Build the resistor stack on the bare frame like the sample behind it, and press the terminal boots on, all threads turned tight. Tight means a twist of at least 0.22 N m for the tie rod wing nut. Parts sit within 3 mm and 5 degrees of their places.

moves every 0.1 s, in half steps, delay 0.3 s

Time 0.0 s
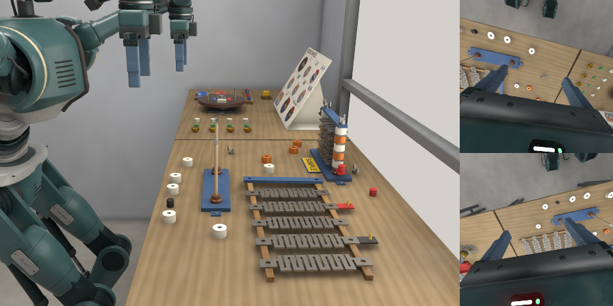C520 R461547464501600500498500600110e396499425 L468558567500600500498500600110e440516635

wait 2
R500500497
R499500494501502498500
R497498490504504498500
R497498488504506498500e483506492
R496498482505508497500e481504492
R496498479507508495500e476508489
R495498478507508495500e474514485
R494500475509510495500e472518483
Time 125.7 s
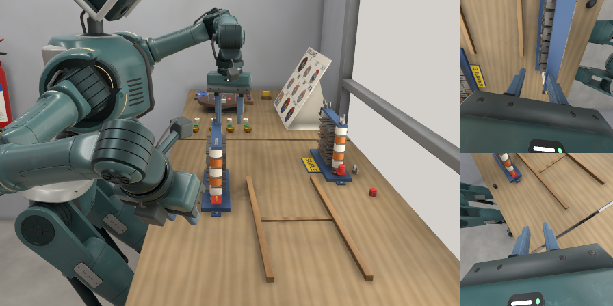C520 R487590405524572565594500465027e411571407 L501588532500600500401500514043e494530607

L525500555e486504553
L544500532500502500500e495508526
L552502502e505508497
L543502471
L525500449500500500500
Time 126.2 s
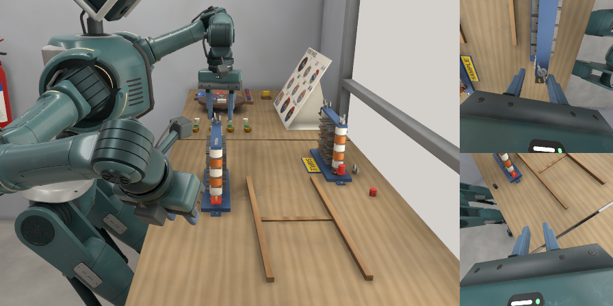C520 R487590405524572565594500465027e411571407 L497588543500600499401500514044e491530618

L497500439
L475500445
L456500468
L447500499
L457500529
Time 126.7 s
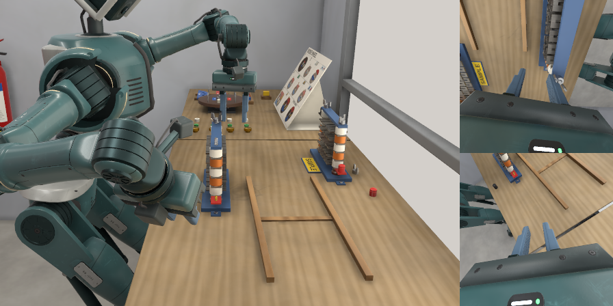C520 R487590405524572565594500465027e411570407 L505588536499600500401499515044e494531610

L475500551
L504500559
L528500555
L545502530
L550502501
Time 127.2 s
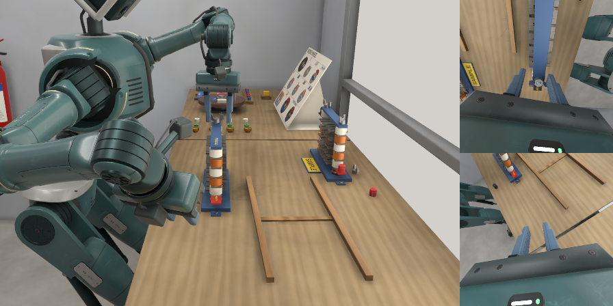C520 R487590405524572565594500465027e411570407 L495588537500600499401500515044e493530613

L542500469e510498462
L524500447
L497500439
L472500445
L454500471
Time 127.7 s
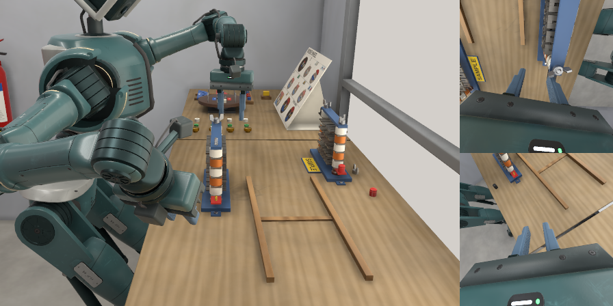C520 R487590405524572565594500465027e411571407 L505588542499600499401499515044e493532616

L449500500
L460500532
L476500553
L504500559
L529500553
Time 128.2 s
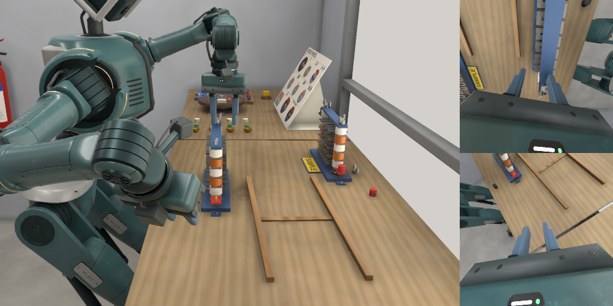C520 R487590405524572565594500465027e411571407 L499588532500600500401500516043e494530608

R500500500 L546502529
L551502500
L540502468
L522500446e513494444
L494500439
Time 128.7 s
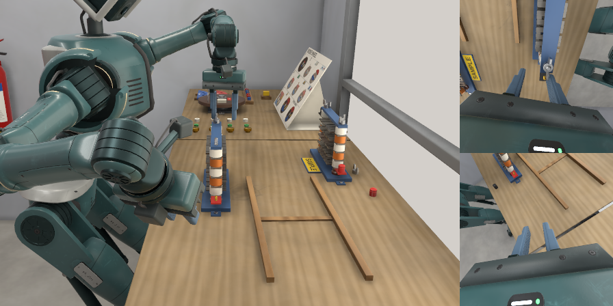C520 R487590405524572565594500465027e411571407 L500588545500600499401500515044e491532620

L471500447
L454500471
L449500503
L460500532
L478500554
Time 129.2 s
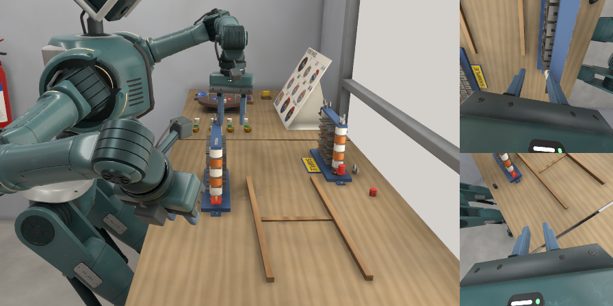C520 R487590405524572565594500465027e411571407 L503589533500600500401500515044e494531608

L506500561
L522500550
L504502508
L477502471
L474500469
